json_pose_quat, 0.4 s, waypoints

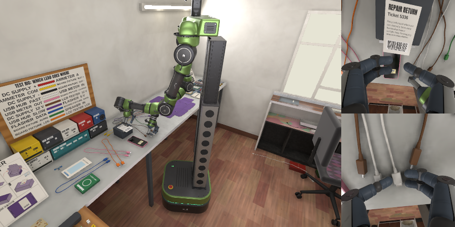R 322 36 799, -2 -2 -100, -50 -87 3, 22, tips 0 -19 127, 12 20 131, -12 20 131. L 498 91 928, 0 0 -100, -45 -90 0, 21, tips 0 19 130, 12 -19 130, -12 -19 131. Base. Camera 85 1298 1757, 6 -86 -50, -100 -8 2
{"right": {"position": [0.322, 0.036, 0.799], "rotation": [0.012, 0.966, -0.259, -0.009], "gripper": 0.022, "thumb": [0.000, -0.019, 0.127], "index": [0.012, 0.020, 0.131], "middle": [-0.012, 0.020, 0.131]}, "left": {"position": [0.498, 0.091, 0.928], "rotation": [0.001, -0.974, 0.229, -0.001], "gripper": 0.021, "thumb": [0.000, 0.019, 0.130], "index": [0.012, -0.019, 0.130], "middle": [-0.012, -0.019, 0.131]}, "base": [0.000, 0.000, 0.000]}

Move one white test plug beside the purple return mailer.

{"right": {"position": [0.319, 0.034, 0.794], "rotation": [0.018, 0.966, -0.258, -0.013], "gripper": 0.011, "thumb": [0.000, -0.015, 0.130], "index": [0.012, 0.012, 0.131], "middle": [-0.012, 0.012, 0.131]}, "left": {"position": [0.499, 0.091, 0.928], "rotation": [0.000, -0.973, 0.229, -0.002], "index": [0.012, -0.018, 0.130], "middle": [-0.012, -0.018, 0.131]}, "base": [0.000, 0.000, 0.001]}
